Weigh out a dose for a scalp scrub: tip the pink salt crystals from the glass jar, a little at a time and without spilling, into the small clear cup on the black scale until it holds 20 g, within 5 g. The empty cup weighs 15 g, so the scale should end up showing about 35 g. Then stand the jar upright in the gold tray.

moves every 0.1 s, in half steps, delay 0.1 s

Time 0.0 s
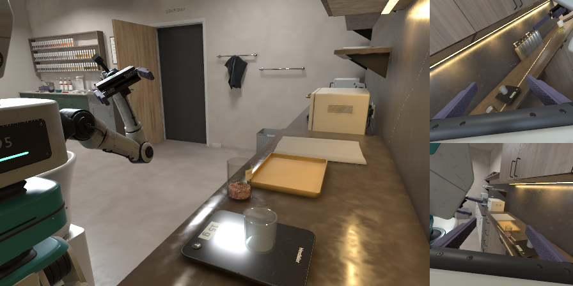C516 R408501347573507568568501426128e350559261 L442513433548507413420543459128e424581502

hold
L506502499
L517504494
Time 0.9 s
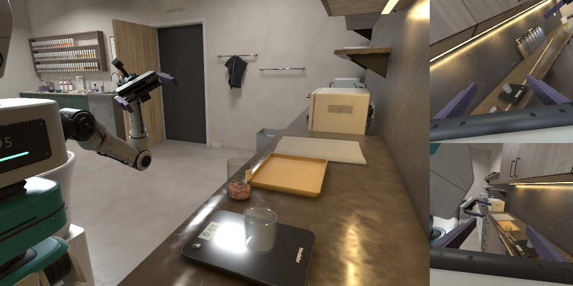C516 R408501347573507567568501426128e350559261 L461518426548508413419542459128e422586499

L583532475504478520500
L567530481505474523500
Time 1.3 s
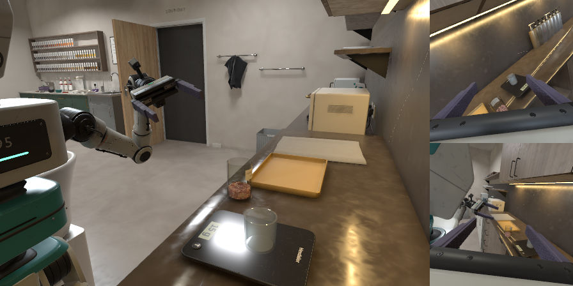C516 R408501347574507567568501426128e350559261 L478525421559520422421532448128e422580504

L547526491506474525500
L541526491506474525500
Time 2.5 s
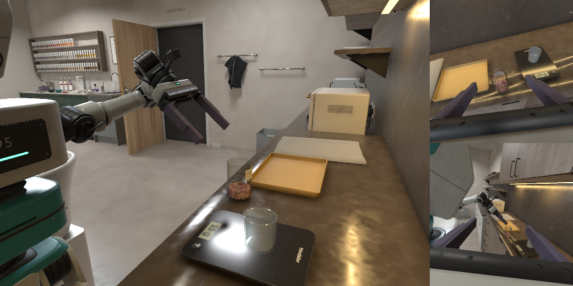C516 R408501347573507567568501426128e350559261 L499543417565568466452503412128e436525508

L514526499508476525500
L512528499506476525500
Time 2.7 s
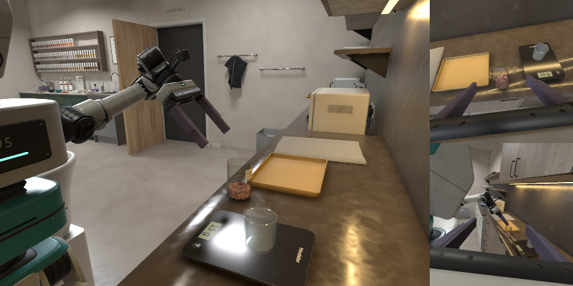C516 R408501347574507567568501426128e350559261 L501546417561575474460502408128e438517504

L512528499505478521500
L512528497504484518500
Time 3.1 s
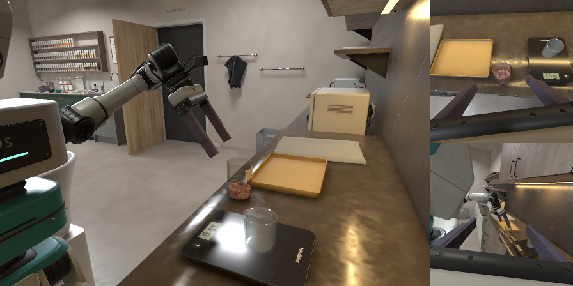C516 R408501347573507567568501426128e350559261 L504552416552584486474500403128e443507496

L506514499500498502500
hold
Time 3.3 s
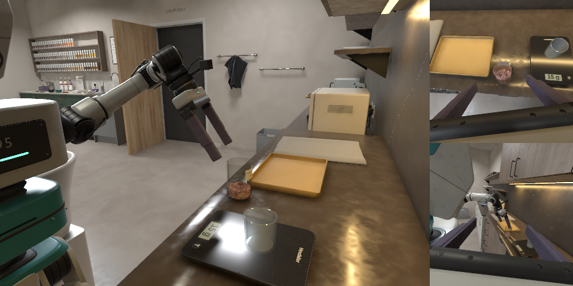C516 R408501347573507567568501426128e350559261 L505554416551585487476500403128e444506494

L500500500
hold
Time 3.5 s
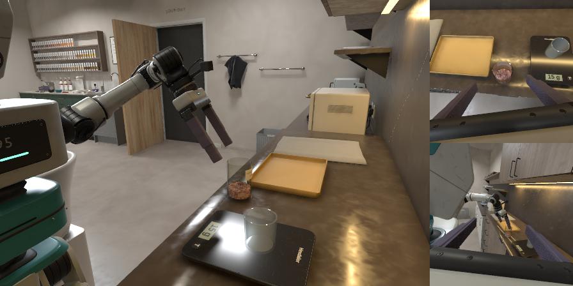C516 R408501347573507568568501426128e350559261 L505554416551585487476500403128e444506494

L502500500500500500497
L504506499
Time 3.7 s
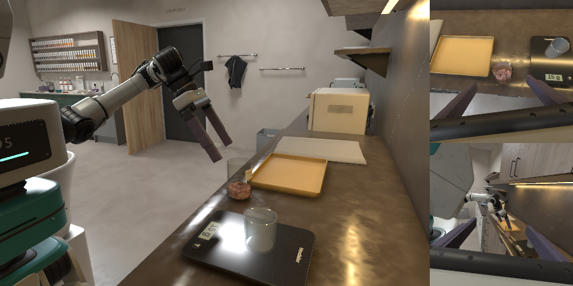C516 R408501347573507568568501426128e350559261 L505554416551585487476500403128e444506494

L509516496500500500493
L521536493499500496500
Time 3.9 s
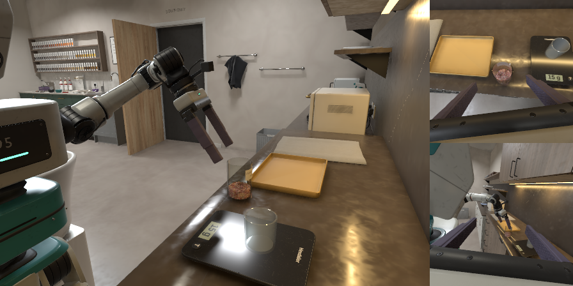C516 R408501347573507568568501426128e351559261 L505555416551585487476500403128e444506494

L534556488499502494500
L542568485499502494493
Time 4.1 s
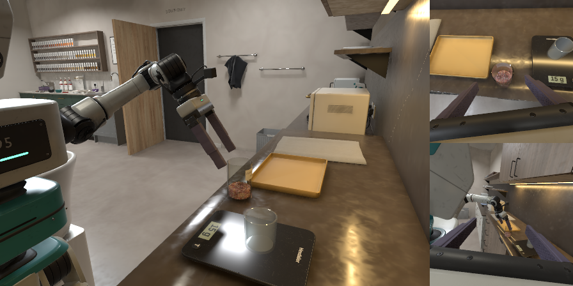C516 R408501347573507568568501426128e351559261 L508560415552584487476500403121e445507494

L544570486498500492500e524518487
L540562487498500492493e522520489
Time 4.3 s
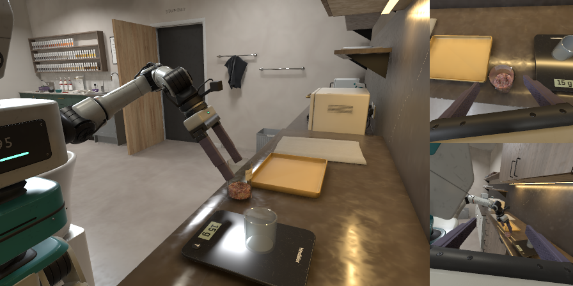C516 R408501347573507568568501426128e350559261 L513567413554583487475500403114e447508492

L534548488
L525534492499502496493
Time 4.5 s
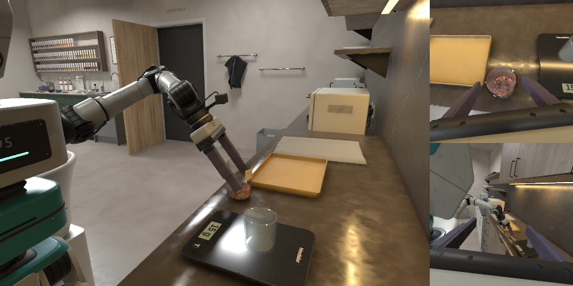C516 R408501347573507567568501426128e350559261 L517574412555582486475500403107e450510491

L516520497
L508510498498500498493
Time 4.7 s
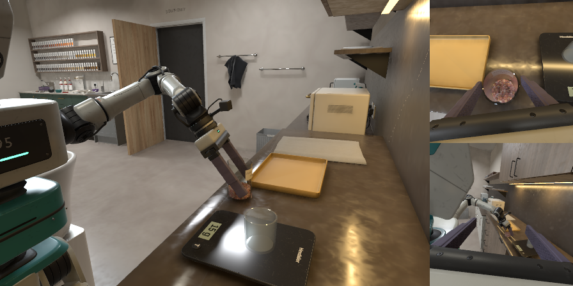C516 R408501347573507567568501426128e350559261 L520577411556581486475501403100e452511489

hold
L500502500500500498497
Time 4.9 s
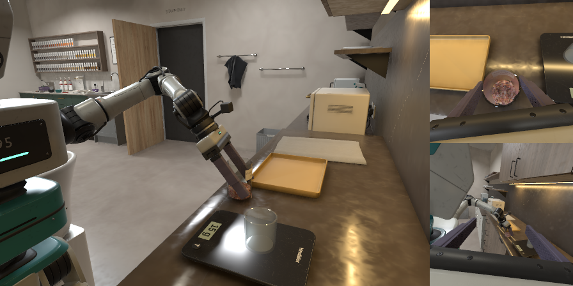C516 R408501347573507568568501426128e350559261 L520578411557581485475500403093e452511489

L500500500500500500493
L500500500500500500493
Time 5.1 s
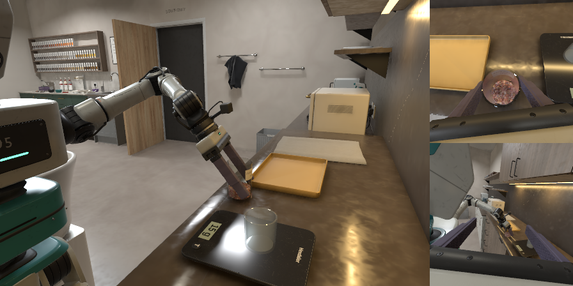C516 R408501347573507568568501426128e350559261 L520578411557581485475500403086e452512489

L500500500500500500493
L498500500500500500493
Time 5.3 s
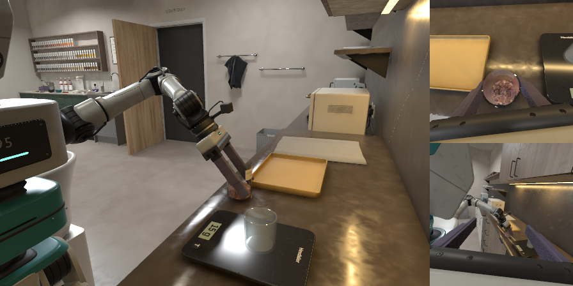C516 R408501347573507568568501426128e351559261 L520578411557581485475500403079e452511489

L500500500500500500493
L500500500500500500493
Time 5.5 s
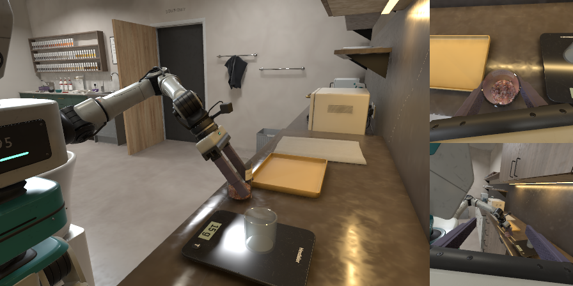C516 R408501347573507568568501426128e351559261 L520578411557581485475500403072e452512489

L500500500500500500493
L500500500500500500493
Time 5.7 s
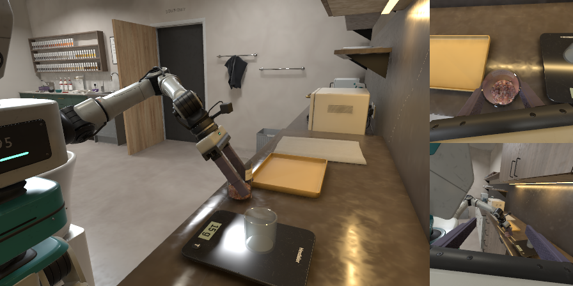C516 R408501347573507568568501426128e351559261 L520578411557581485475500403065e452512489

L500500500500500500493
hold
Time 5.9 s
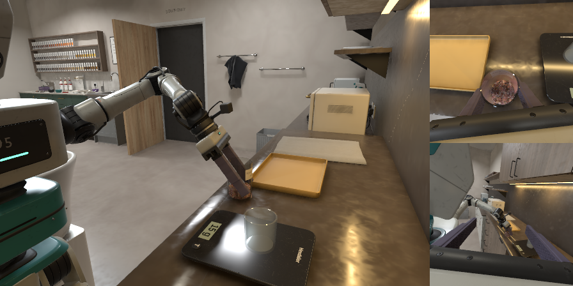C516 R408501347573507568568501426128e351559261 L520578411557581485475500403064e452511489

L500500500500500500493
L500500500500500500504
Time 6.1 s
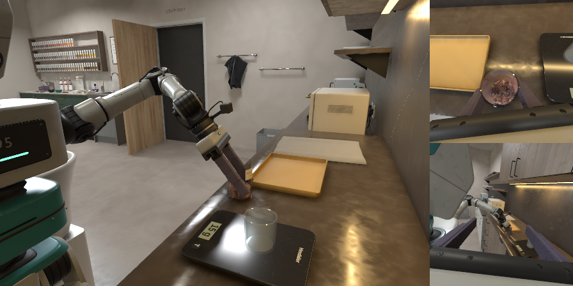C516 R408501347573507568568501426128e351559261 L520578411557581485475500403064e452511489

hold
hold
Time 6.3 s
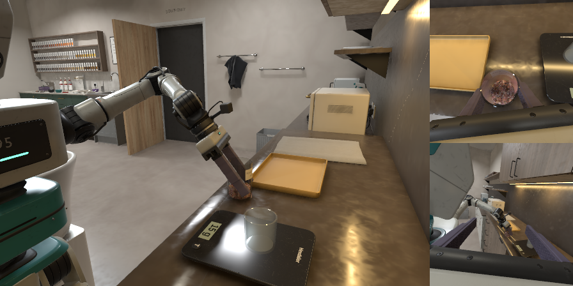C516 R408501347573507568568501426128e351559261 L520578411557581485475500403064e452511489

hold
hold
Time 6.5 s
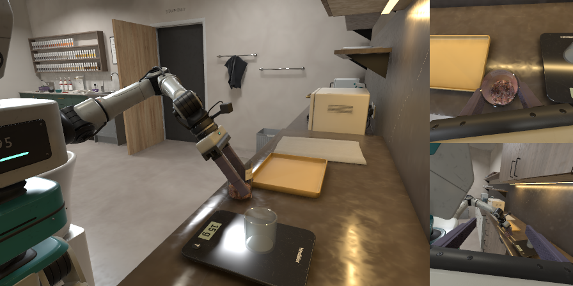C516 R408501347573507568568501426128e351559261 L520578411557581485475500403064e452511489

L500488500
L499474496
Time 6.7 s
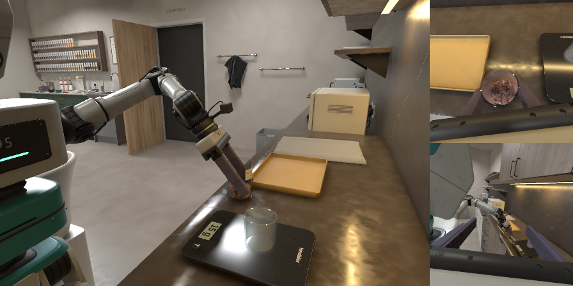C516 R408501347573507568568501426128e351559261 L520578411557581485475500403064e452511489

L498452484
L495434470498498500500
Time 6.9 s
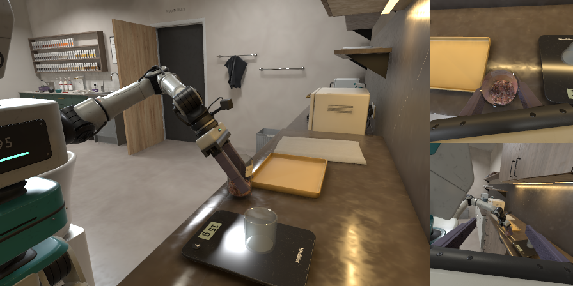C516 R408501347573507568568501426128e351559261 L520575410557581485475500403064e452511489

L491432449490494508500
L489438431481490515500
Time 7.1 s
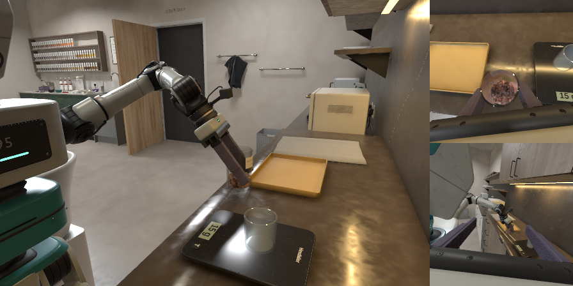C516 R408501347573507568568501426128e350559261 L520567406556581484476498403064e451507486

L488452429475488518500e514480462
L489466431473488518500e515492468
